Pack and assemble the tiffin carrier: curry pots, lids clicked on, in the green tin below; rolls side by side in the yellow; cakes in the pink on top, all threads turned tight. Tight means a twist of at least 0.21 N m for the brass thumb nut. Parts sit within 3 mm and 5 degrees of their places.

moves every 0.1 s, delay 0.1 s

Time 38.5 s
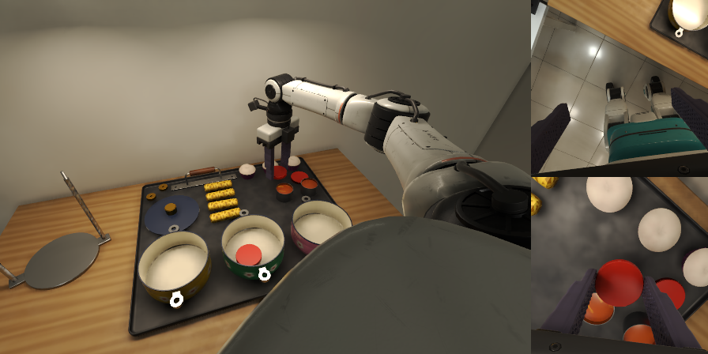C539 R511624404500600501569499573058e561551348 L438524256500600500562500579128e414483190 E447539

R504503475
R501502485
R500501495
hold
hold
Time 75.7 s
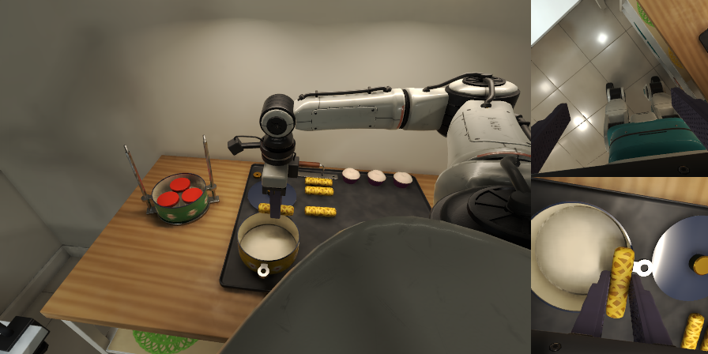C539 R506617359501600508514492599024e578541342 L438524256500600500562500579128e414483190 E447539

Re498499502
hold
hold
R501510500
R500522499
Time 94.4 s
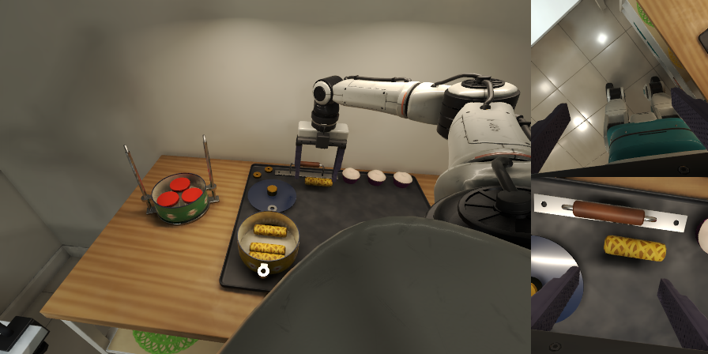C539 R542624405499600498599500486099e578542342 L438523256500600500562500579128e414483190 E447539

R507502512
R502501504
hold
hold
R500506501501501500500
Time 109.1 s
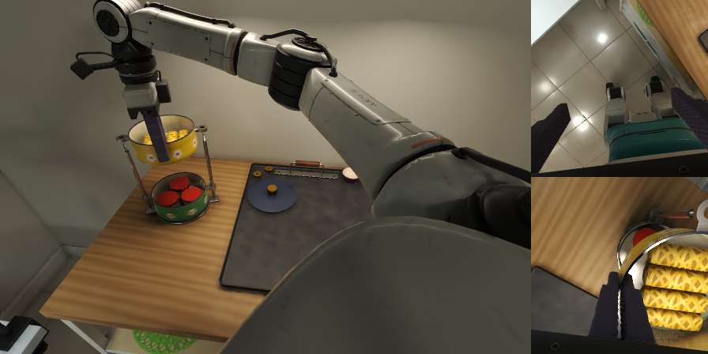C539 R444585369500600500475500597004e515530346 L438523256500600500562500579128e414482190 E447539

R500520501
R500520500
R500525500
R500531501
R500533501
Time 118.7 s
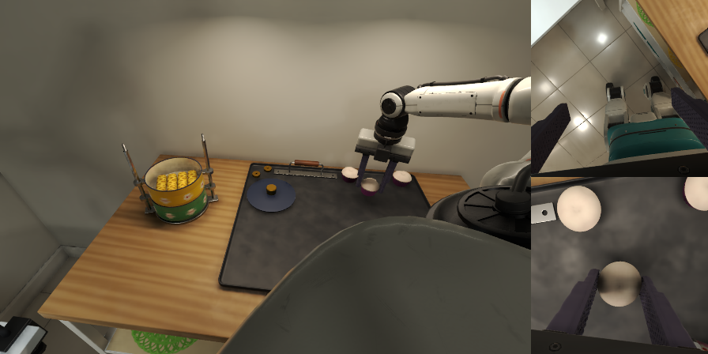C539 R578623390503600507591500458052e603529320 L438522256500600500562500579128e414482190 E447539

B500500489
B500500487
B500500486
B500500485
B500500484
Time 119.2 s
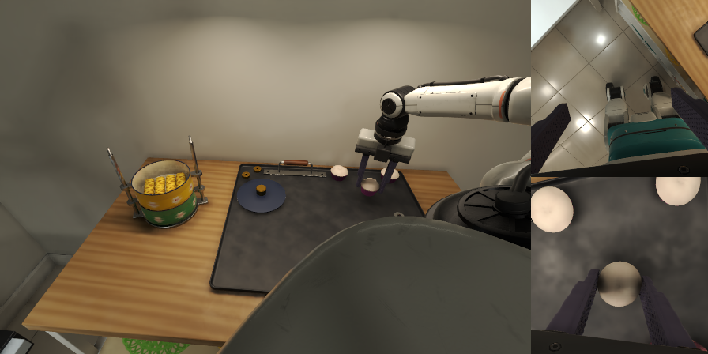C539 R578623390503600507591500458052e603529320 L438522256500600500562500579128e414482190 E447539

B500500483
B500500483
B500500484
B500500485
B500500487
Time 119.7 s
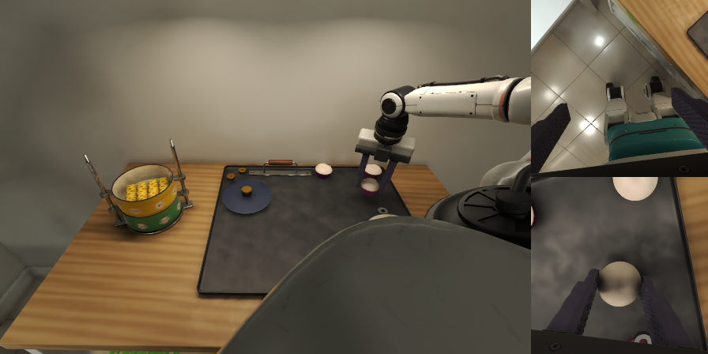C539 R578623390503600507591500458052e603529320 L438522256500600500562500579128e414482190 E447539

B500500489
B500500491
B500500493
B500500496
hold
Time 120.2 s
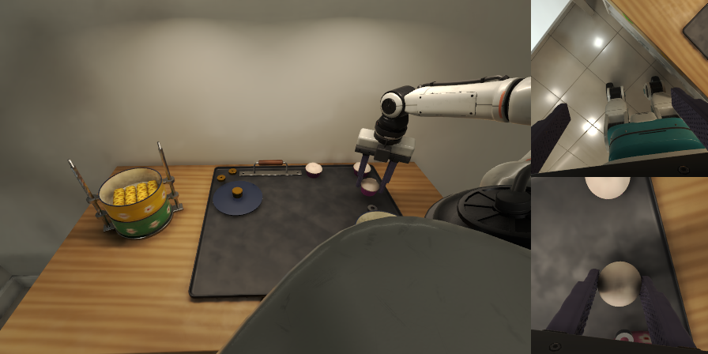C539 R578623390503600507591500458052e603529320 L438522256500600500562500579128e414482190 E447539

B500500498
B500500496
B500500493
B500500491
B500500488
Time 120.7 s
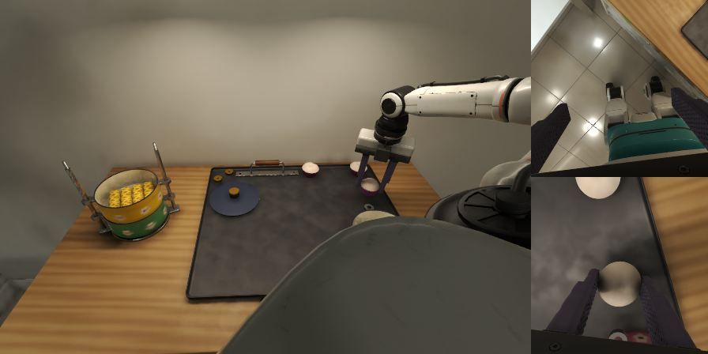C539 R578623390503600507591500458052e603529320 L438522256500600500562500579128e414482190 E447539

B500500486
B500500485
B500500484
B500500484
B500500484
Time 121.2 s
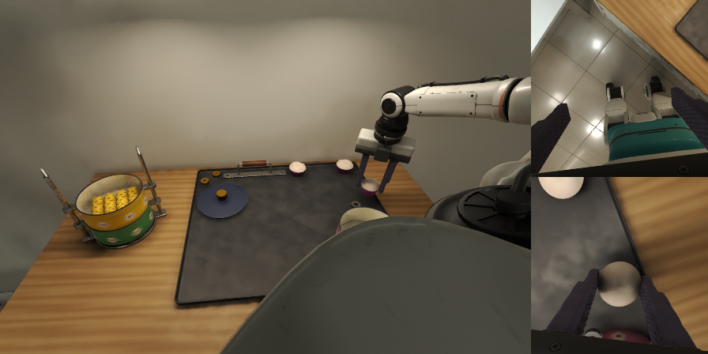C539 R578623390503600507591500458052e603529320 L438522256500600500562500579128e414482190 E447539

B500500484
B500500484
B500500486
B500500488
B500500490
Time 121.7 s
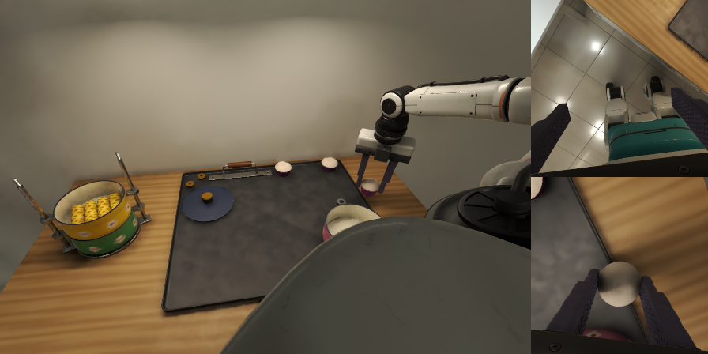C539 R578623390503600507591500458052e603529320 L438522256500600500562500579128e414482190 E447539

B500500492
B500500495
hold
B500500499
B500500497
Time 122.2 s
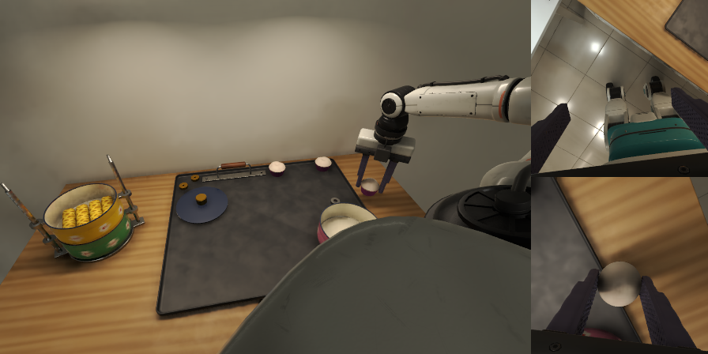C539 R578623390503600507591500458052e603529320 L438523256500600500562500579128e414482190 E447539

B500500493
B500500490
B500500488
B500500486
B500500485
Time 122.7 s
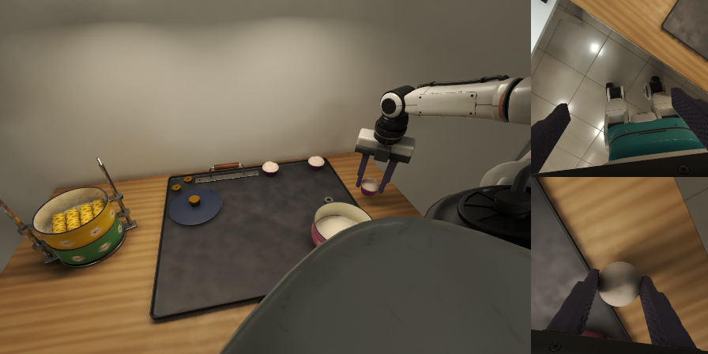C539 R578623390503600507591500458052e603529320 L438523256500600500562500579128e414482190 E447539

B500500484
B500500484
B500500484
B500500485
B500500486
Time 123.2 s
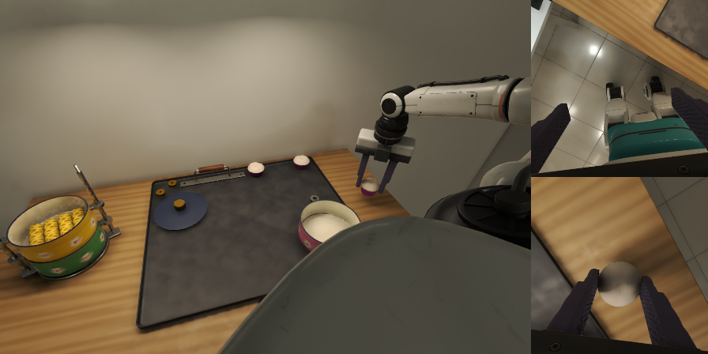C539 R578623390503600507591500458052e603529320 L438522256500600500562500579128e414482190 E447539

B500500488
B500500491
B500500494
hold
hold
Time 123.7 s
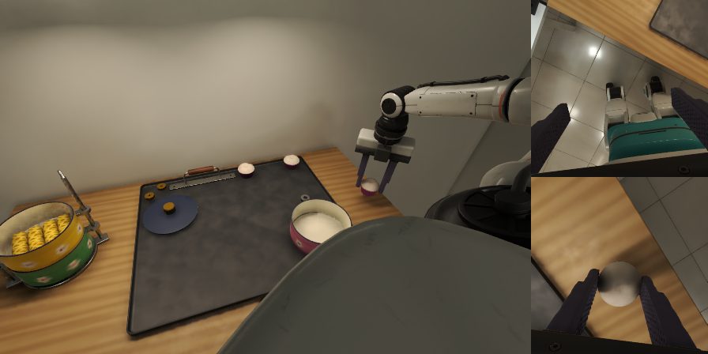C539 R578623390503600507591500458052e603529320 L438522256500600500562500579128e414482190 E447539

R499499499
R494497495500499500500
R488494488500498500500
R480489480500497500500
R472485473500496500500
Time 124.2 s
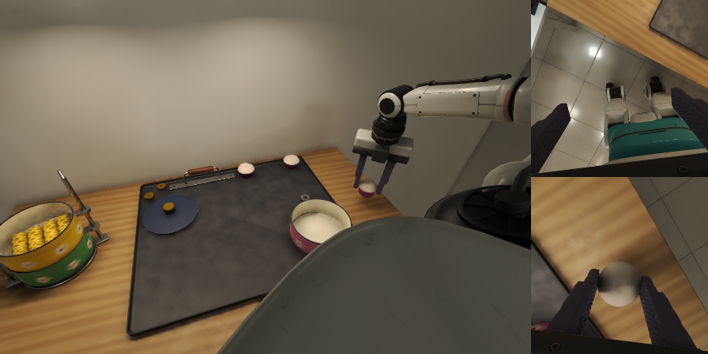C539 R572621385503600508592500460052e604528318 L438522256500600500562500579128e414482190 E447539

R467485469500496500500
R466487467499496500500
R465490466499495500500e503498495
R465493466499495500500e501501499
R464495466499495501500e499502502
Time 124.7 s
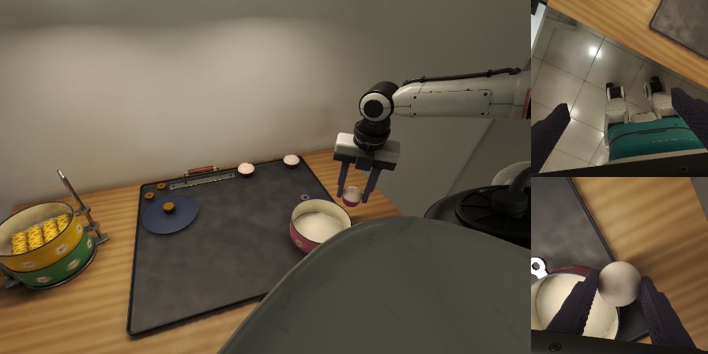C539 R554614367503600508595500468052e606525314 L438522256500600500562500579128e414482190 E447539

R463498465499495501500e497503506
R464500466499495500500
R467500469500495500500
R475501476
R484500483499498501500
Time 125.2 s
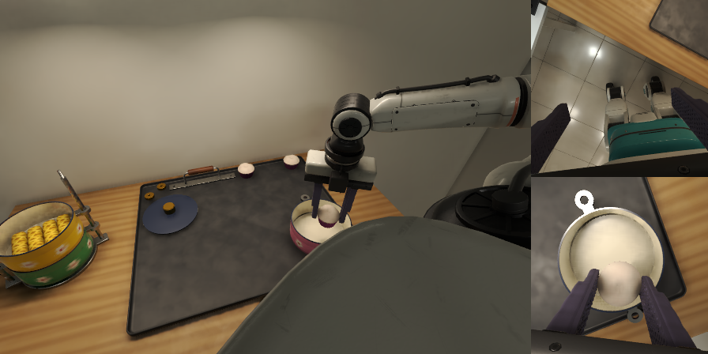C539 R536613350502600508597500476052e603527320 L438522256500600500562500579128e414482190 E447539

R492500492
hold
hold
R500500500
R500502500
R500510500
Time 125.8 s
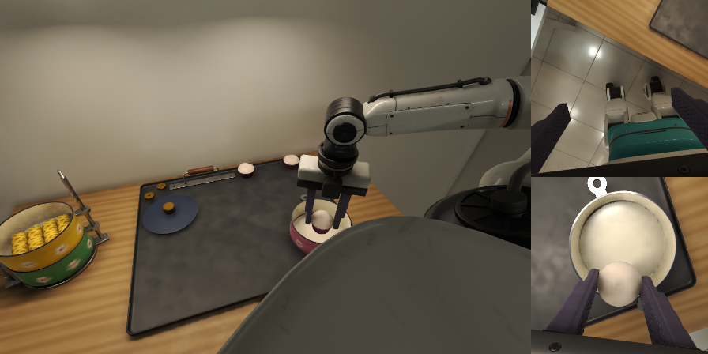C539 R534614348501600508597500477052e602528320 L438522256500600500562500579128e414482190 E447539

R500521500
R500529500
R500532500
R500526500500499500500
R500517500
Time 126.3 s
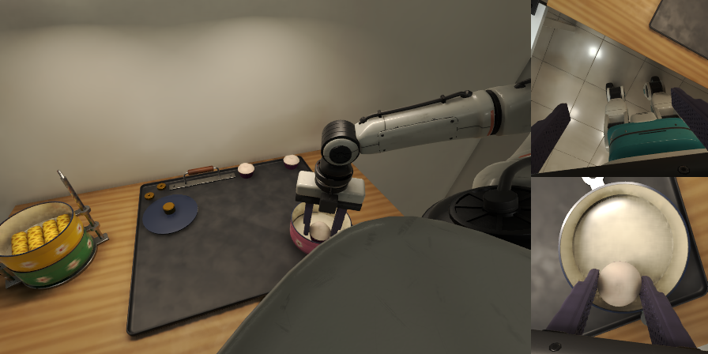C539 R534627348502600507597500477052e599529325 L438522256500600500562500579128e414482190 E447539

R500508500
R500502500501500500511
hold
R500500500
hold
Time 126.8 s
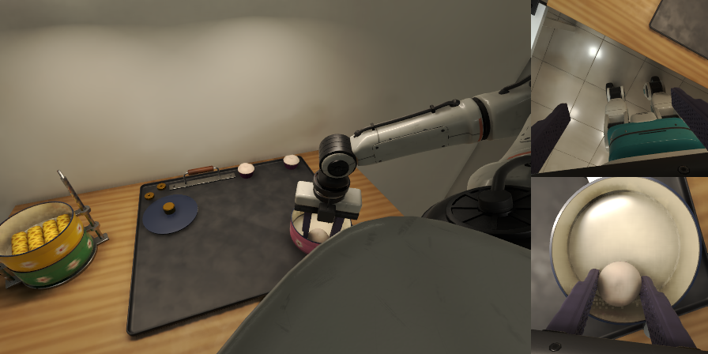C539 R534630348502600508598500478052e598530326 L438522256500600500562500579128e414482190 E447539

hold
hold
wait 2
R500489500
R500477500
R500467500e509498489
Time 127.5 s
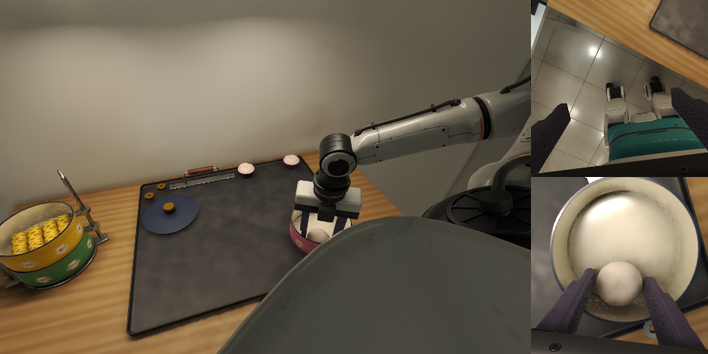C539 R534627348502600508598500478063e599529324 L438522256500600500562500579128e414482190 E447539

R500463502500500500504
R499473511500499500500
R497488523500497500500
R495498538501495500500
R494502550503494500500
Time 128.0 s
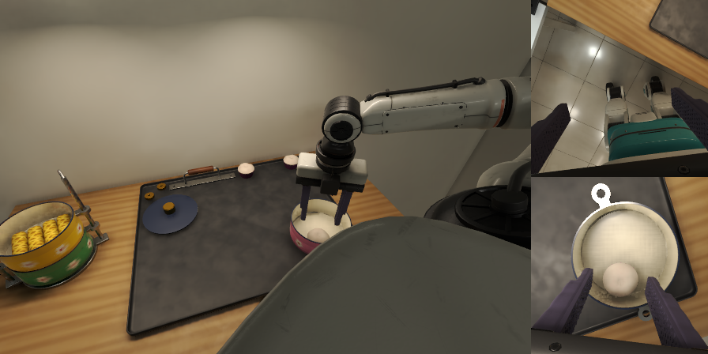C539 R533614356501600509598501481067e600530324 L438522256500600500562500579128e414482190 E447539

R494504555504494500500
R493504556504494500500
R493505556504493500500
R493506557504493500500
R494507557504493500500
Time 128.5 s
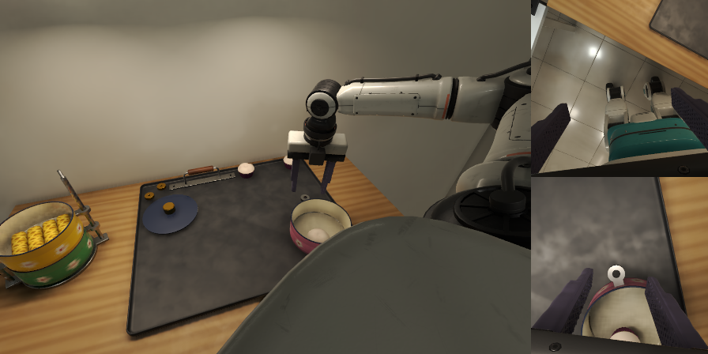C539 R530616385499599514600502493067e589536334 L438522256500600500562500579128e414482190 E447539

R494508556504493500500
R494508556505494499500
R493508557505494499500
R493508556505493500500e462513518
R494507553505494500500
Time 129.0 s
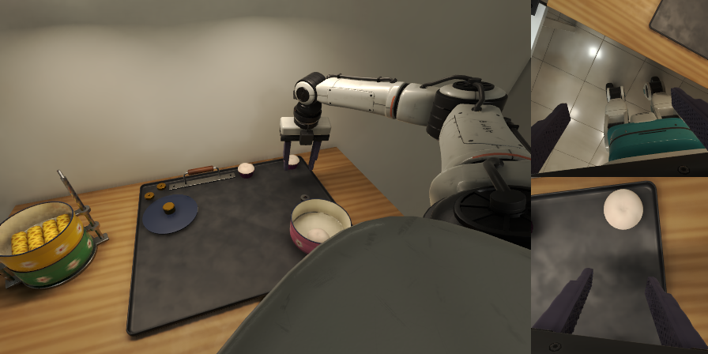C539 R526620415498598519600501506067e571545345 L438522256500600500562500579128e414482190 E447539

R496505542505495499500
R497504529
R498502516
R499501505502499500500
R501500501
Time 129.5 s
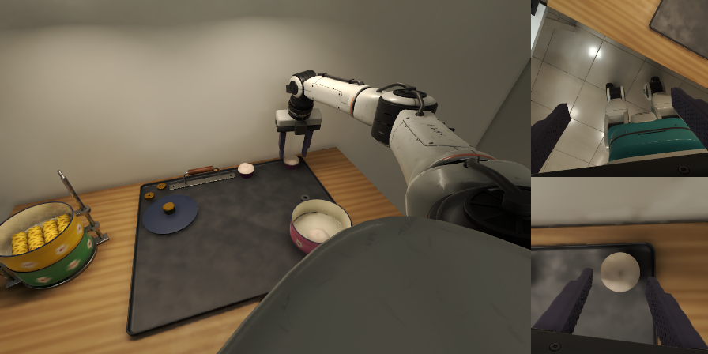C539 R524623431497597523599501512067e559548348 L438523256500600500562500579128e414482190 E447539

hold
R500501501
R499505502
R500510503
R500515504
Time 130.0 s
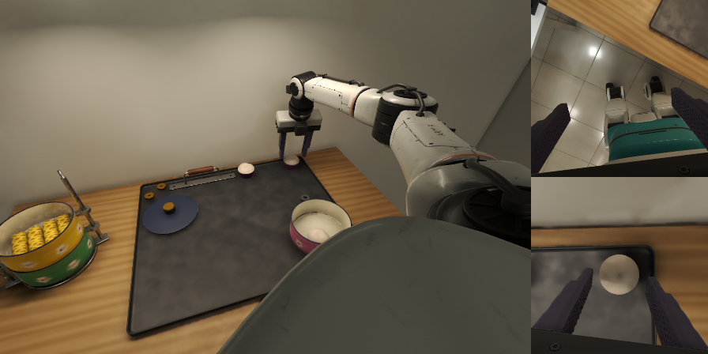C539 R525624432497597524599500513067e558549348 L438522256500600500562500579128e414482190 E447539

R500517505500501499500
R499516504
R500512503500500500500
hold
hold
